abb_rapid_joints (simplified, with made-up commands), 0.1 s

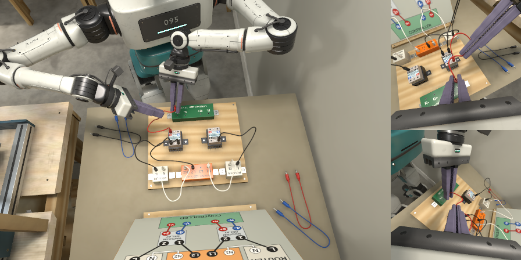R joints 85 82 -82 138 -72 50 -58, 349 -134 156, 20 68 -70, 91 15 40, 2. L joints 99 9 -97 133 -122 81 -85, 323 -69 105, 45 -32 -84, -57 -82 0, 10. Torso joints 305. Base. Camera 780 -145 930, -38 13 -91, 36 93 -2
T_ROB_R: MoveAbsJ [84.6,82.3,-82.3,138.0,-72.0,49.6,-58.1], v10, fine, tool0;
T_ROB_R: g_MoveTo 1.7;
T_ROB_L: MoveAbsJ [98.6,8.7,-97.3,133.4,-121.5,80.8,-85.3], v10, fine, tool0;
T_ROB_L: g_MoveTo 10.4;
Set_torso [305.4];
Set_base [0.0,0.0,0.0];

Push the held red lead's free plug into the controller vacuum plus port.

T_ROB_R: MoveAbsJ [81.9,82.2,-83.8,137.5,-74.8,47.5,-61.6], v150, fine, tool0;
T_ROB_R: g_MoveTo 0.4;
T_ROB_L: MoveAbsJ [96.9,8.2,-99.9,133.1,-124.7,80.2,-84.3], v150, fine, tool0;
T_ROB_L: g_MoveTo 0.0;
Set_base [0.0,0.1,0.0];
